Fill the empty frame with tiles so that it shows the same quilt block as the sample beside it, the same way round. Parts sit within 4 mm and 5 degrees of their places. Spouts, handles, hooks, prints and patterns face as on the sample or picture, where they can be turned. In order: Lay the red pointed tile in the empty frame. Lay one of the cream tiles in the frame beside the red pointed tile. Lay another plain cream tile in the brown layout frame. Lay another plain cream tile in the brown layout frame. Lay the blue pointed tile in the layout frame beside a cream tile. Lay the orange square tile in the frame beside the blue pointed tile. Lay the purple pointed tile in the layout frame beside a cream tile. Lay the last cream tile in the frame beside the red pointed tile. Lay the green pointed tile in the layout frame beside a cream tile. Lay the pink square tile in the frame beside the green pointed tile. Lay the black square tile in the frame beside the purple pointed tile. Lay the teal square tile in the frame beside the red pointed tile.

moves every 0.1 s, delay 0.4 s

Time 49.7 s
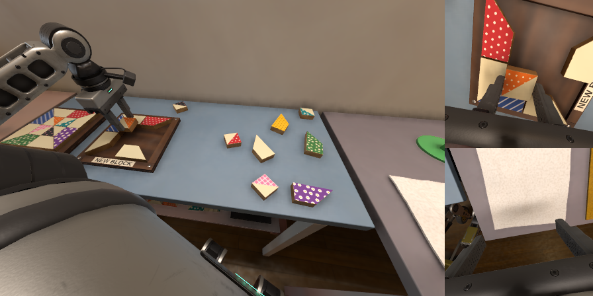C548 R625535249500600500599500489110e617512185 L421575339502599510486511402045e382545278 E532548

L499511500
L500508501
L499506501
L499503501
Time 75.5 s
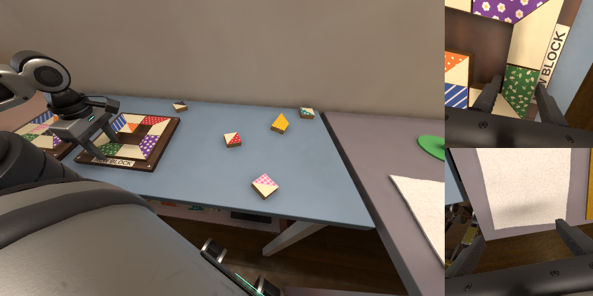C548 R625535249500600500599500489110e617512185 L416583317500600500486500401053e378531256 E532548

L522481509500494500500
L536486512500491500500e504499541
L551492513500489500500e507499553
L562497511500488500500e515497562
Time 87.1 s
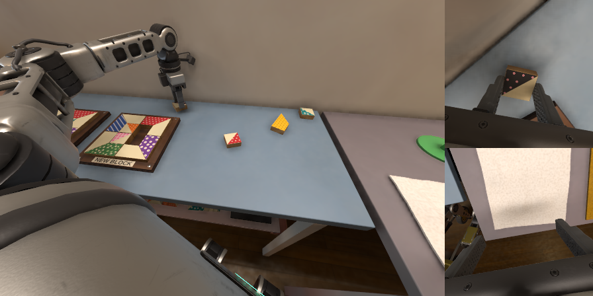C548 R625535249500600500599500489110e617512185 L455581378500600500552500415045e412531320 E532548

L482497462498448499500
L482500461498446500500
L482500461498445501500
L481501461497445502500
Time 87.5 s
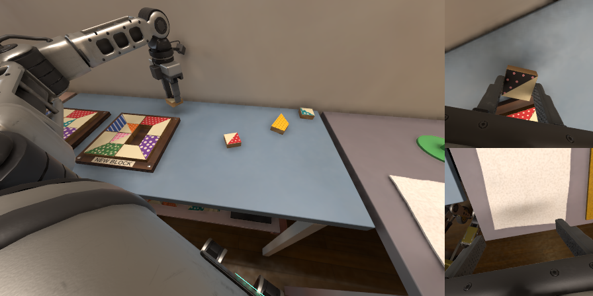C548 R625535249500600500599500489110e617512185 L452573371499600501578501437045e406529316 E532548

L481501461497445502500
L482502461497445502500e479501469
Re499497499 L482503462497446503500e482503469
L483505464497450503500e485503470
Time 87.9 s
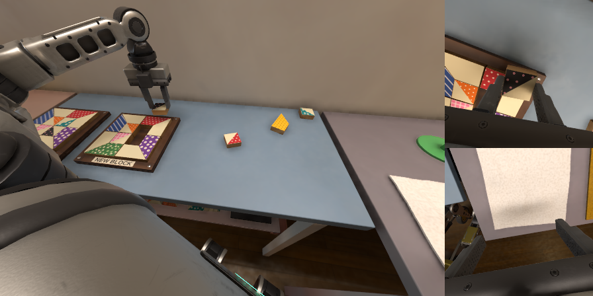C548 R625535249500600500599500489110e617512185 L444572354500600499599501512045e394529304 E532548

L486506469497456503500e488501472
L490506478498469503500e492501481
L495504489498483502500
L498502496499493501500
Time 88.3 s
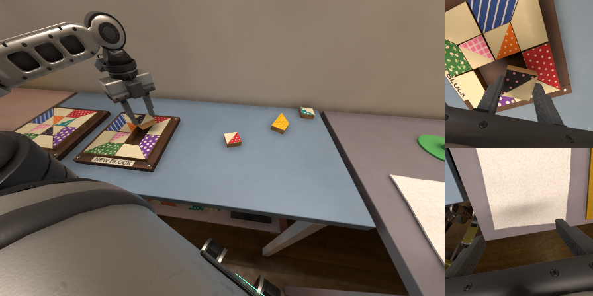C548 R625535249500600500599500489110e617512185 L436572338499600494559505580045e386529291 E532548

hold
hold
hold
L499500500
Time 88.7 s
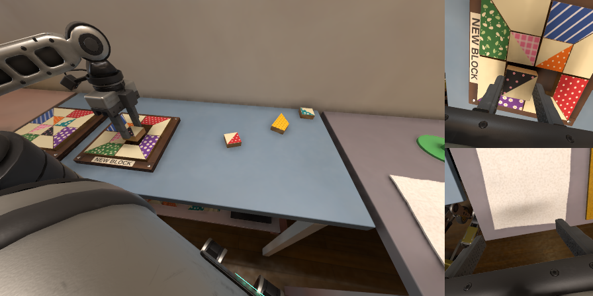C548 R625535249500600500599500489110e617512185 L431575328499600491516510598045e382530282 E532548

L499501500501501499500
L499505500
L500509500
L500511500
L500510500
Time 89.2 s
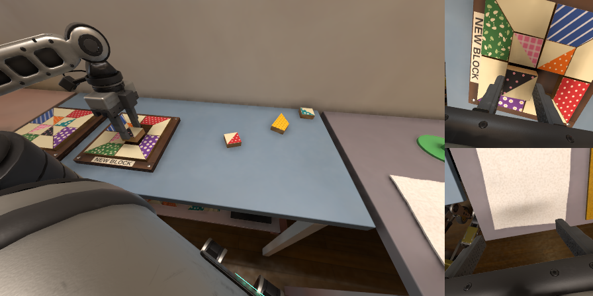C548 R625535249500600500599500489110e617512185 L431575327498600490514510599045e382530282 E532548

L500508499
L501506499
hold
L500501500500500500510
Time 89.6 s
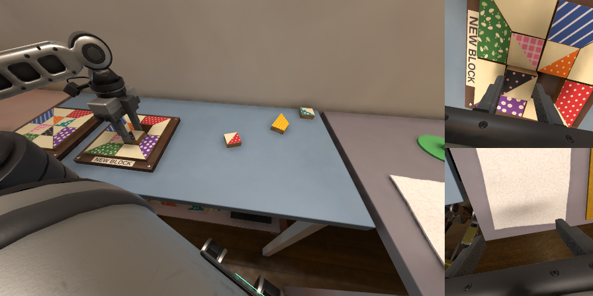C548 R625535249500600500599500489110e617512185 L431579327499600491515509598045e381529281 E532548

L500501500500500500508
hold
L500500498
L499500497
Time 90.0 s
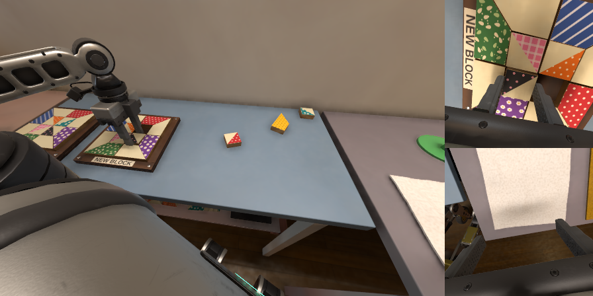C548 R625535249500600500599500489110e617512185 L431581327499600491515509599047e381529280 E532548

L499500497
L500500498
hold
hold
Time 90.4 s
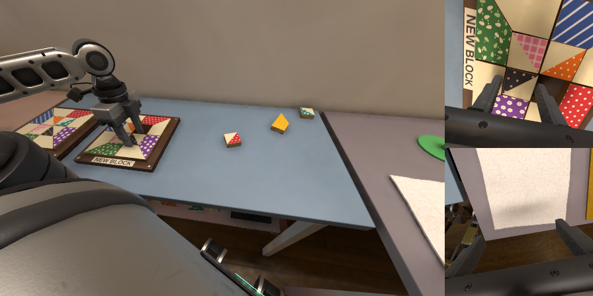C548 R625535249500600500599500489110e617512185 L431581327499600491515509599053e381529280 E532548

L500494500
L500487500
L500479500
L500474500
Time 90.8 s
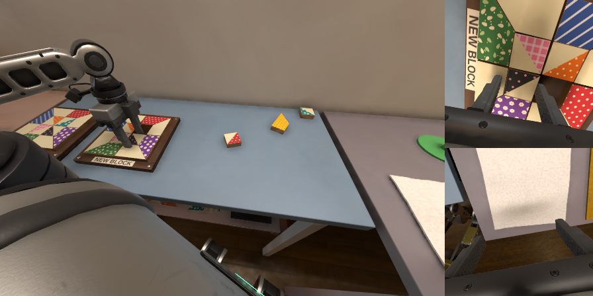C548 R625535249500600500599500489110e617512185 L431581326499600491515509599053e381529279 E532548

L500477500
L500484500
L500492500
hold
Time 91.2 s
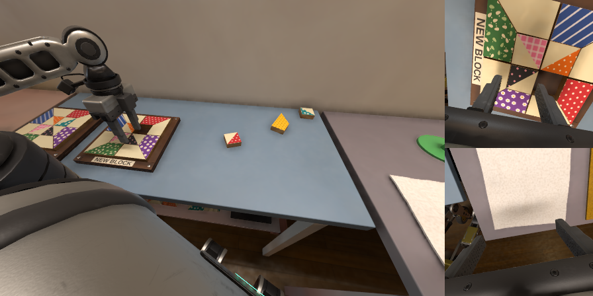C548 R625535249500600500599500489110e617512185 L431574326499600491515509599053e381529280 E532548

hold
hold
B500500505
B500500513
